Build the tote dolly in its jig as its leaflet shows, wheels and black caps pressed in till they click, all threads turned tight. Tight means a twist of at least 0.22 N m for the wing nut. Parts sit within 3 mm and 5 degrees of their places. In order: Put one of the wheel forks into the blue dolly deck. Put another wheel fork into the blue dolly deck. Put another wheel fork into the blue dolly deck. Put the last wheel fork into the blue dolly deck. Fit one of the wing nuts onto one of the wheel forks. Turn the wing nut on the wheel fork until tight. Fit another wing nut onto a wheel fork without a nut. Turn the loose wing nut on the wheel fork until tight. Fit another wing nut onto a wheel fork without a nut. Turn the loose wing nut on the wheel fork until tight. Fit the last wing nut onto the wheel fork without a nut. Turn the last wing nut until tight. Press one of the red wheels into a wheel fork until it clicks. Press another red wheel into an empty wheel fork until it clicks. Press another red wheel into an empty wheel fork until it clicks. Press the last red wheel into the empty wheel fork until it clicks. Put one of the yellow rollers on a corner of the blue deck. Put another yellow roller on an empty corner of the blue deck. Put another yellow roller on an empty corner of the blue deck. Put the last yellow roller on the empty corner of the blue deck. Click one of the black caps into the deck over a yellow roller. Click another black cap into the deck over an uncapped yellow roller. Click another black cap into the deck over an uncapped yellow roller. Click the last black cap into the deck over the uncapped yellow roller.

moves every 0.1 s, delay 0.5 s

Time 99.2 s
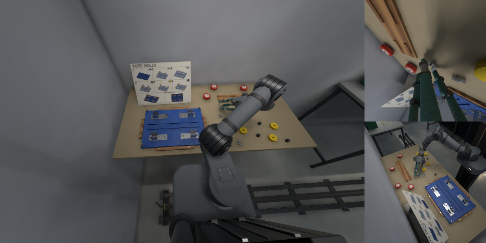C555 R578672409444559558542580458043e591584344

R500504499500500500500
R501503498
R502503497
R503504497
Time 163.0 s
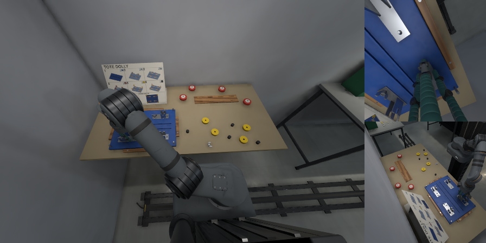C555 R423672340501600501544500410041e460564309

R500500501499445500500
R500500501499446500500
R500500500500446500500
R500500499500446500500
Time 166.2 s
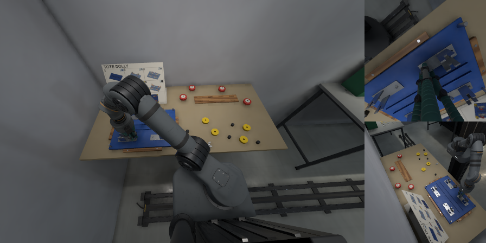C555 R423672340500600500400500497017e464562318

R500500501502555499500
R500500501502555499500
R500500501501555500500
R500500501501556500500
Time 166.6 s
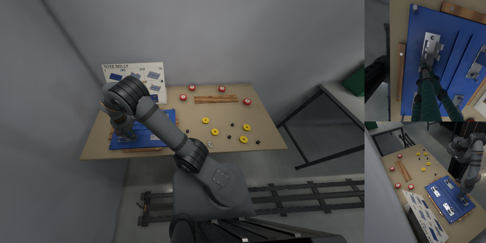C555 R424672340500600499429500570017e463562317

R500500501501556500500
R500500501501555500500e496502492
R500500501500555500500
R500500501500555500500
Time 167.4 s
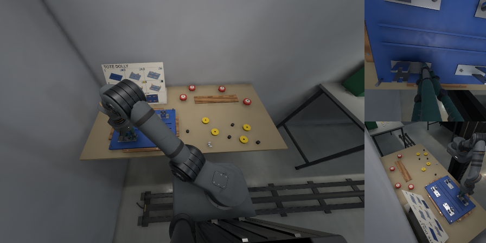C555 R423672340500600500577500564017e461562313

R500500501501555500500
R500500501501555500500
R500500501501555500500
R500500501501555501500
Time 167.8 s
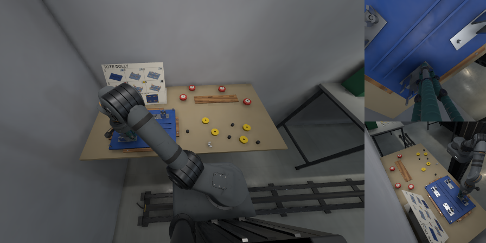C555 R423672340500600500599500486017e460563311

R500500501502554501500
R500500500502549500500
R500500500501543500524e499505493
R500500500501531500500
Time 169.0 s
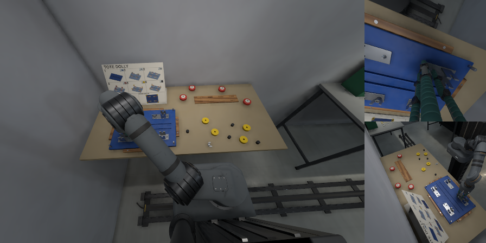C555 R423672340500600500458500409041e460567307

R500500499499446499500
R500500500499445499500
R500500500499445500500
R500500500499446500500
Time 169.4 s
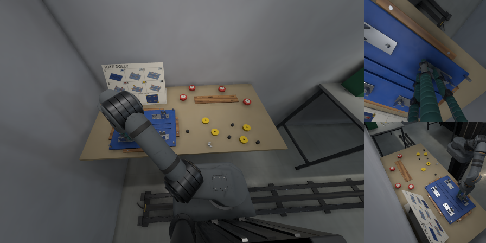C555 R423672341500600501514501401041e460565308

R501500500499446500500
R500500500499445500500
R500500500499445500500
R500500500499446500500
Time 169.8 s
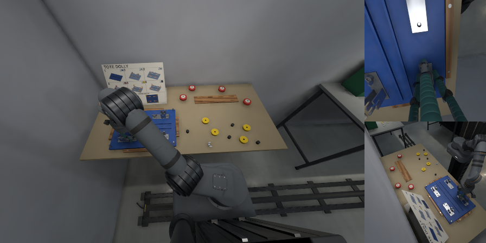C555 R423672341501600501576500436041e460564310

R500500500499446500500
R500500499499445500500
R500500500499445500500e501500501
R500500500499446499500
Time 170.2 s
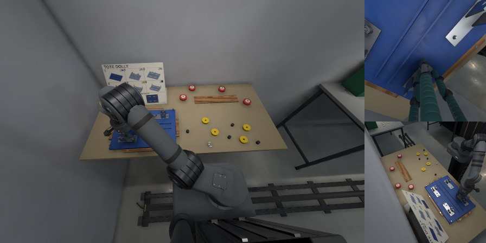C555 R423672340501600501599499513041e461563312

R500500499500446499500
R500500500500445500500
R501500501499445500500
R501500500499445499500
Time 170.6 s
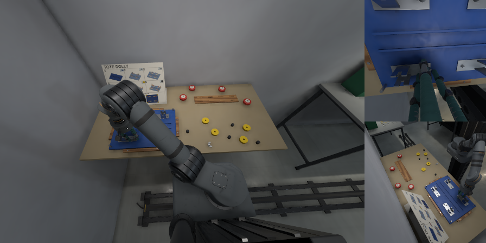C555 R423672340500600501557499582041e461562314

R500500499499446499500
R500500499499446500500
R500500500499446500500
R500500501499447500500
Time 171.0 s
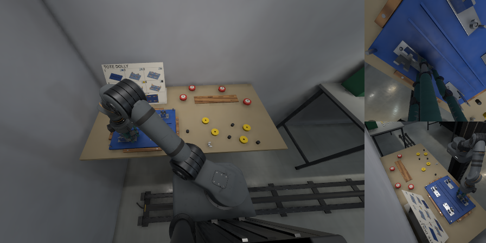C555 R423672340500600501468499595041e462562315

R500500500499451500500
R500500500500463500500
R500500500500475500460
R500500500500485500500
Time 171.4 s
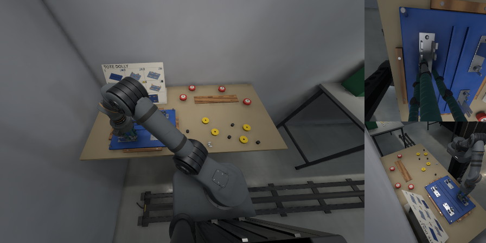C555 R424672340500600501413500550041e464562317

R500500500500493500500
R500500500500497500500
hold
hold
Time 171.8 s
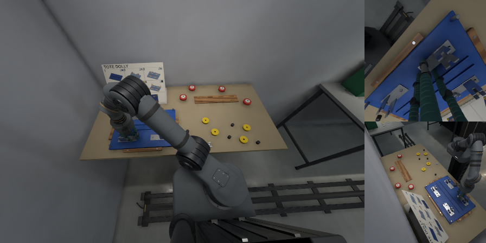C555 R423672340500600501401500488041e464562318

hold
hold
hold
R500500500500520500500
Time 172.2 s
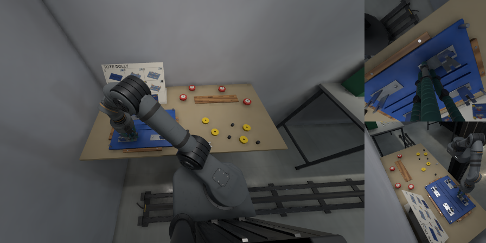C555 R424672340500600500403500477019e465562318

R499500500500541500500
R499500500500550500500
R499500500500553500500
R499500501500555500500e495500495
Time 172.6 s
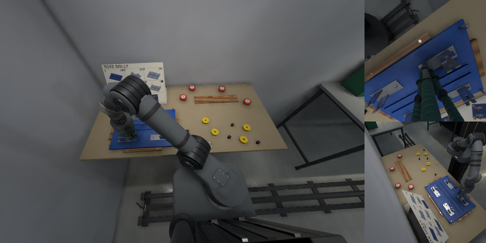C555 R424672340500600501403500477017e465562318

R499500501500555500500
R499500501501555500500
R499500501501555501500
R499500501501555501500
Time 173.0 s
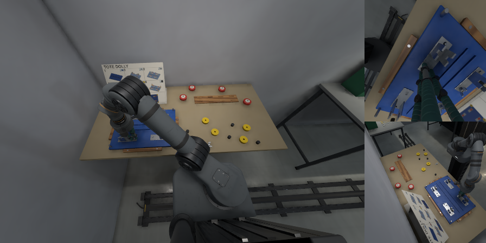C555 R423672340500600501407500536017e464562317

R499500501501555501500
R500500501501555501500
R500500502501555501500
R500500502501555501500
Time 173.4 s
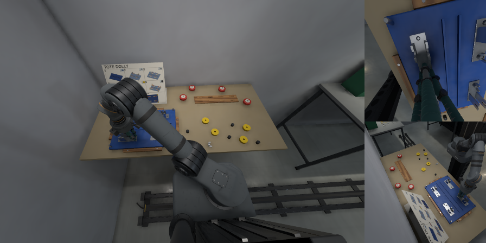C555 R423672340501600501464500593017e462562315

R500500502502555501500
R500500501502555500500
R501500501502555500500e498502491
R501500501502554500500
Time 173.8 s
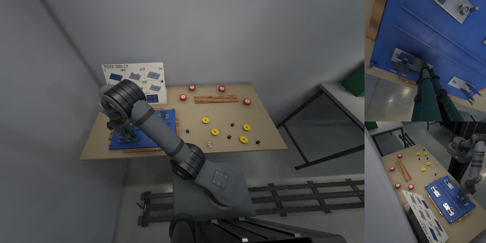C555 R423672340501600500545500589017e461563314

R501500501502555500500
R501500501502555500500
R501500501502555499500
R501500501502555499500
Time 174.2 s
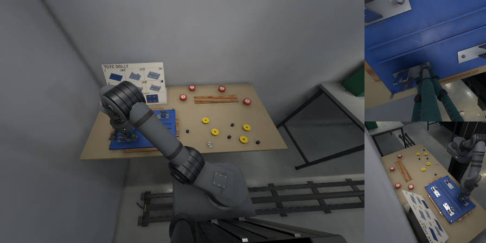C555 R423672340501600499596500527017e460563312

R501500500502555499500
R501500500502555499500
R501500500502554499500
R501500500501549499500
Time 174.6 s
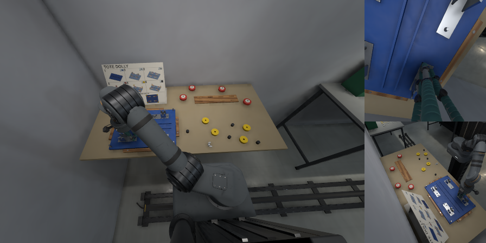C555 R423672340500600499579500439017e460564311

R501500500501542499524
R501500500501531499500
R501500500501520499500
R500500499501510499500
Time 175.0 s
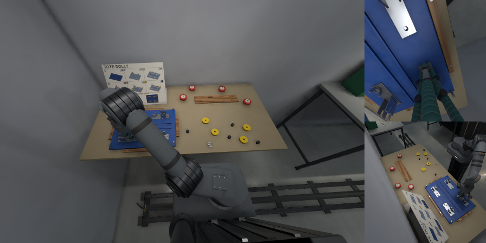C555 R423672340500600500518500402017e460565309

R499500499500501500500
R499500500500487500500
R500500500500473500500
R500500500500459499500
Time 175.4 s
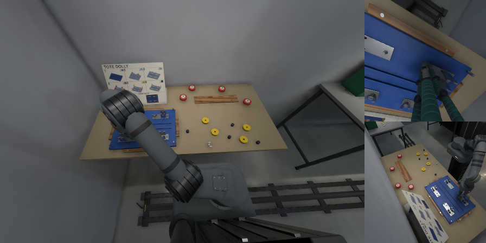C555 R424672341500600500463500407025e460566308

R500500500499450499500
R500500500499446500500e500500502
R500500500499445500500
R500500499499445500500
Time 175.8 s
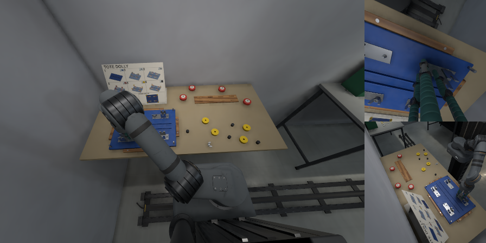C555 R423672340500600501471501404041e460566308

R500500501499445500500
R500500501499446500500
R500500499499446500500
R499500499499445500500
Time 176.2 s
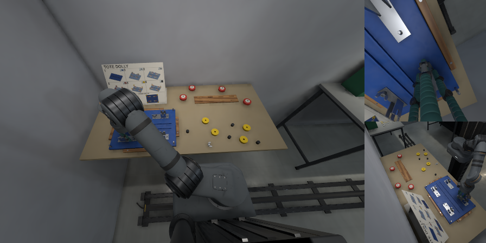C555 R424672340501600500544500410041e460565308

R499500500499445500500
R500500501499446500500
R500500500499446500500
R500500500499445500500
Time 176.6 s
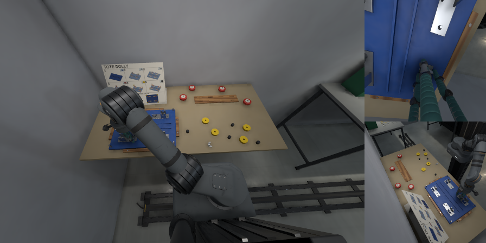C555 R424672340501600500598500482041e460563311

R500500500499445500500
R500500500499446500500
R500500500500446500500
R500500500500445500500
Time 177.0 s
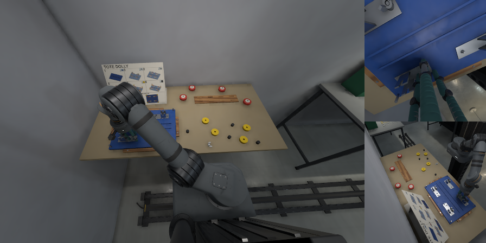C555 R423672340500600500586499552041e461563313

R500500500499445499500
R499500500499446499500
R499500500499446500500
R500500500499445500500
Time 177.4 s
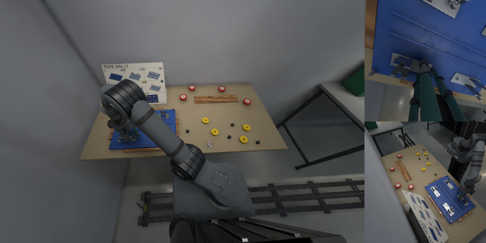C555 R423672340500600501510499600041e462562315

R500500500499446500500e500500501
R500500500500448499500
R499500499500451499500
R500500500500462500500
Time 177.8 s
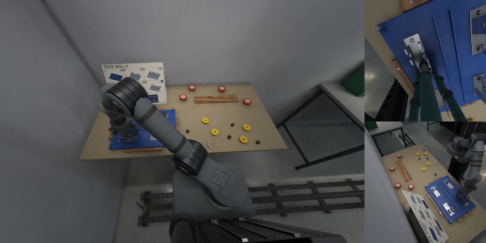C555 R423672340500600501433500574041e463562317

R501500501499475500460
R500500500499485500500
R499500500500493500500
hold
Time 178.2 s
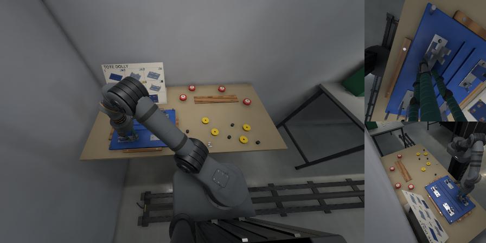C555 R423672340501600501401501513041e463562317

R500500500500499500500
hold
hold
hold
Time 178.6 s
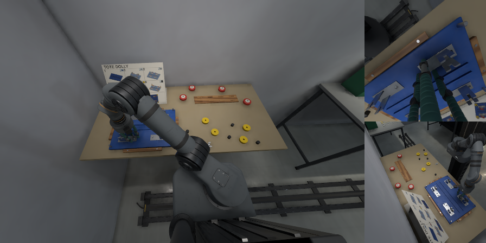C555 R423672340501600500402501479041e464563318

hold
hold
R500500500500520500500
R500500500501541500500
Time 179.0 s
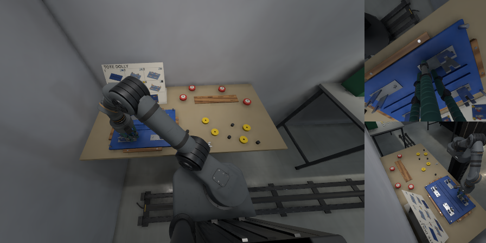C555 R423672340501600500403501477026e464563318

R500500500501550500500
R500500500501553501500
R500500500501555501500
R500500500501555500500
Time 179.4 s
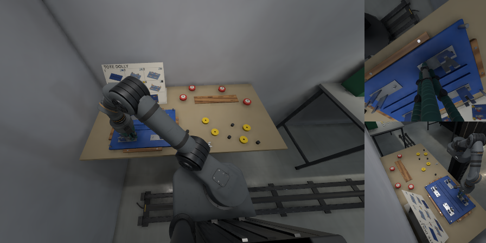C555 R423672340501600500401501489017e463563318

R500500500501555500500
R500500500501555500500
R499500500501555500500
R499500500502555500500e497500492
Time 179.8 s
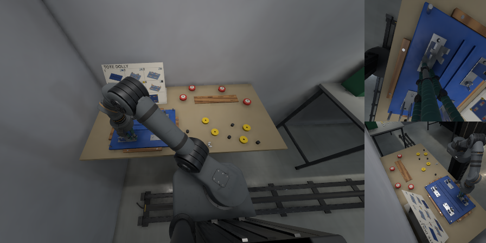C555 R423672340501600500416500554017e463562317

R499500501502555500500
R499500501502554500500
R499500501502554500500
R500500501502555500500
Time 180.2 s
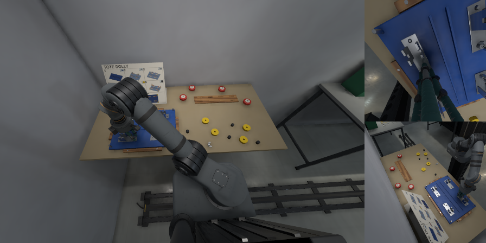C555 R423672340501600499494501600017e462562316

R500500501502555500500
R500500501502555500500
R500500501502555500500
R500500501502555499500e497503490
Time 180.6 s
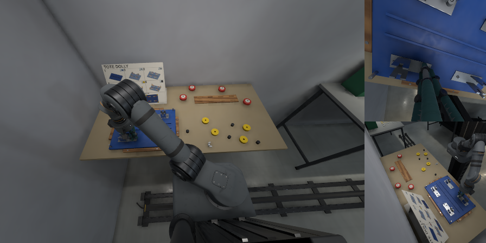C555 R424672340501600499562500579017e461563314

R500500501502555499500
R500500501502555499500
R501500501502555499500
R501500501501555499500
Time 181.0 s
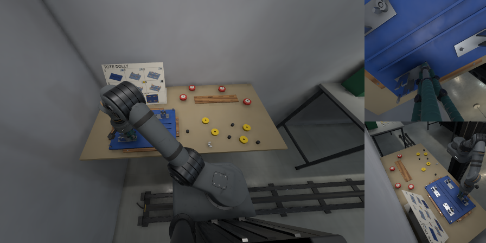C555 R424672340500600499600500497017e461563312

R501500501501555499500
R501500501501554499500
R501500501500550499500
R501500500500543499524
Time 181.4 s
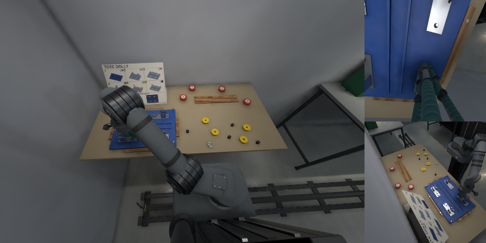C555 R423673340499600500565500424017e460564309

R501500500500531500500
R502500500500520500500
R502500500500510499500
R500500499500501499500
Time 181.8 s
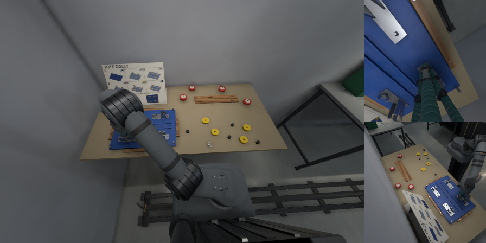C555 R423673340500600501499501400017e460566308

R499501499500487500500
R500500500500473500500
R500500500499459500500
R500500500499450499500
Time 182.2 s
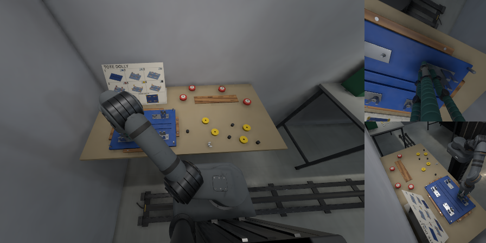C555 R423673340500600501458501409040e460567307

R500500500499446500500
R500500500499445500500
R500500501500445500500e501498502
R500500500499446500500
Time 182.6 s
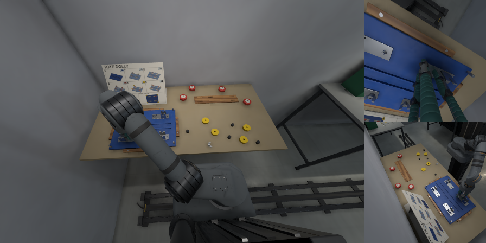C555 R423673340500600501485501401041e460566308

R500500500499446500500
R500500501499445500500
R500500500499445500500
R500500500499446500500
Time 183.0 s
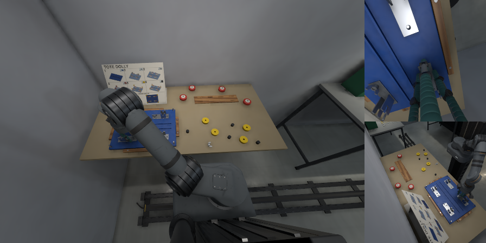C555 R423673340501600501562500421041e460564310

R500500500499446500500
R500500500499445500500
R500500500500445500500
R500500500500445500500
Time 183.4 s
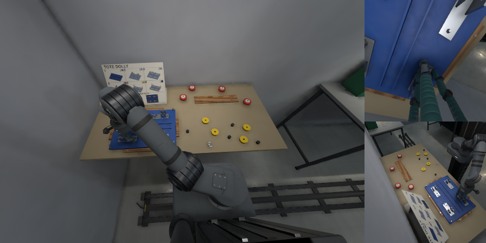C555 R423673340500600500600500503041e460563312

R501500500499445499500
R500500501499446499500
R500500501499446500500e500501502
R500500500499446500500
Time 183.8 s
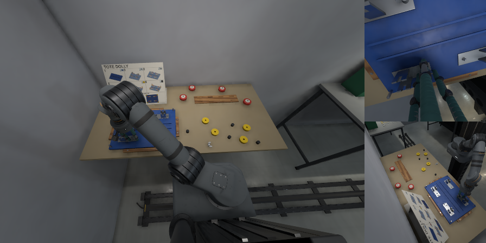C555 R423673340500600500573500568041e461562314

R500500499500445499500
R501500501500445499500
R501500501499446500500
R500500500499446500500
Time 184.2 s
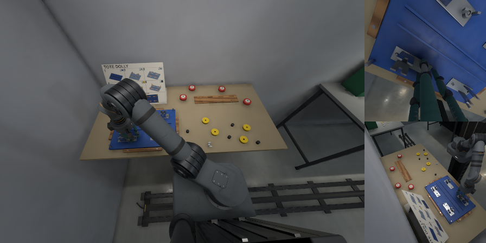C555 R423673340500600501499499600041e462562315

R500500500499447499500
R500500500499451499500
R500500500499463500500
R500500500500475501460
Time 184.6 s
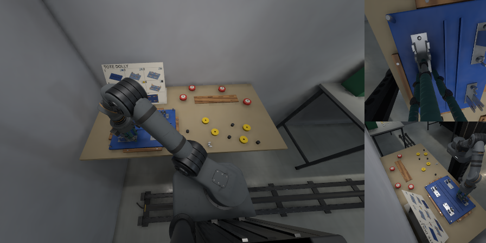C555 R424673341501600501426500567041e463562317

R499500500500485500500
R500500500500493500500
R500500500500497500500
hold
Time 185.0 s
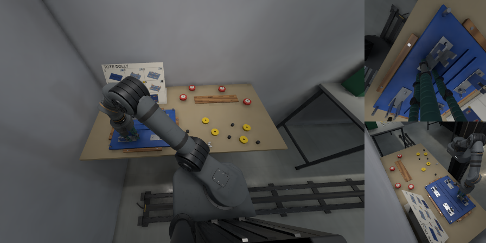C555 R424672340501600500400501497041e464563318

hold
hold
R500500501501519500500
R500500501501538500500
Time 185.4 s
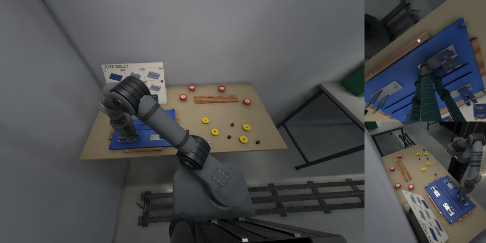C555 R424673340501600500403501478022e464562318

R500500501501547500500
R500500501501550500500
R500500501502552500500
R500500501502552500500
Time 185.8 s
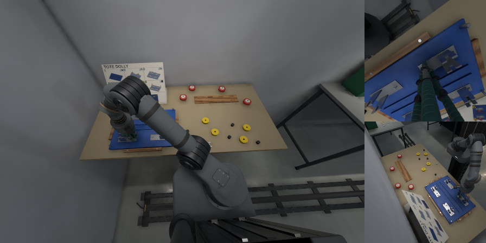C555 R424673340501600500402500481017e464563319

R500500501501552500500e495499492
R500500501501552499500
R500500501501552499500
R500500501501551499500
